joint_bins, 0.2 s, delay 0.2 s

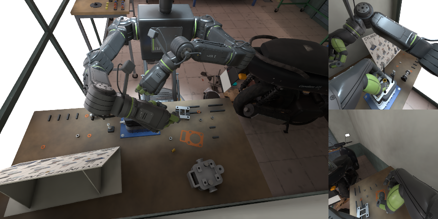R joints 93 18 -58 41 119 -85 1, 584 -44 1074, -49 55 -67, 73 69 3, 12, tips 18 28 106, 17 66 108, 6 44 74, -10 40 66, -22 39 60. L joints 97 15 -74 93 86 -59 64, 447 -150 1037, -28 -50 -82, -87 50 -1, 1, tips 15 -34 124, 16 -56 126, 7 -45 63, -10 -42 56, -22 -41 51. Torso joints 297. Base. Camera 856 -108 1498, -55 9 -83, 11 99 3

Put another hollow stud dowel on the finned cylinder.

128 128 128 128 128 128 128 30 128 128 128 128 128 128 128 128 128 128 128 128 128 128 128 128 128 128 128 128 128 128 0 128 128 128 128 128 128 128 128 128 128 128 128 128 128 128 128 128 128 128
